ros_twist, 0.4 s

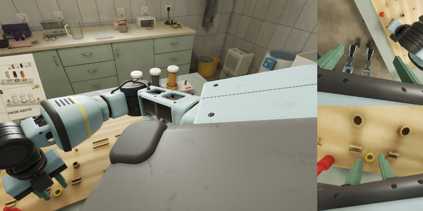R 471 -156 33, -2 0 -100, -40 -92 1, 35. L 431 -34 317, 0 0 -100, 0 -100 0, 110. Base. Head -70 40. Camera 130 -80 500, 26 -72 -64, -94 -34 0

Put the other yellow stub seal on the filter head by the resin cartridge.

right_twist: {linear: {x: 0.001, y: 0.000, z: -0.029}, angular: {x: 0.01, y: -0.02, z: -0.02}}
right_gripper: {position: 0.035}
left_twist: {linear: {x: 0.000, y: 0.000, z: 0.000}, angular: {x: 0.00, y: 0.00, z: 0.00}}
left_gripper: {position: 0.110}
cmd_vel: {linear: {x: 0.000, y: 0.000}, angular: {z: 0.000}}
head: {pan: 0.00, tilt: 0.00}
